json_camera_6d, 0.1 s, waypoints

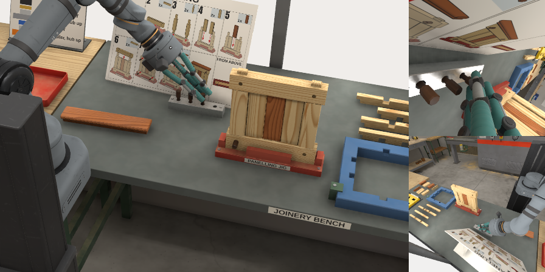R -2 -119 1780, 66 67 32, 58 -74 35, 16. Base. Camera 1914, 3 -77 -64
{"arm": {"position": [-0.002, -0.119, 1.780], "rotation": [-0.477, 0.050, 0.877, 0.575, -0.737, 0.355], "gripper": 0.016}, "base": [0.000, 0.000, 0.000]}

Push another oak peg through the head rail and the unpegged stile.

{"arm": {"position": [-0.002, -0.129, 1.772], "rotation": [-0.474, 0.043, 0.879, 0.575, -0.741, 0.346], "gripper": 0.015}, "base": [0.000, 0.001, 0.000]}
